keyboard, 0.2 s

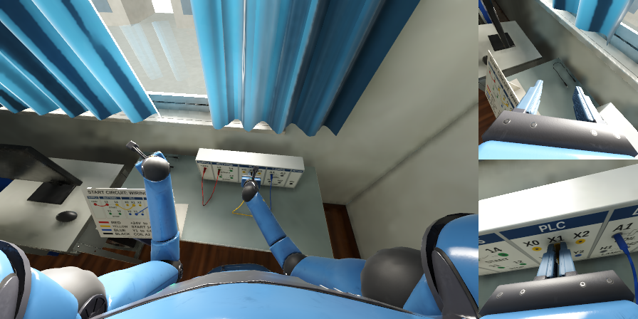R 69 793 505, 9 57 82, 99 0 -12, 11. L -376 545 418, -55 58 60, 73 -1 68, 60. Base. Camera 940, 0 79 61, 100 0 0

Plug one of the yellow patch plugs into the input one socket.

R> z19
